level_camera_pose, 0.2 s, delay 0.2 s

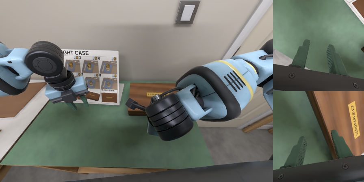R 65 356 201, 2 87 50, 16 -49 85, 50. L -231 335 233, 0 100 0, 90 1 43, 35. Base. Camera 484, 0 73 69, 100 0 0
R516589300502587550516451585050 L442584308500600500590501543035 B500500500

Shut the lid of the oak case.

R517586298501591542519458589050
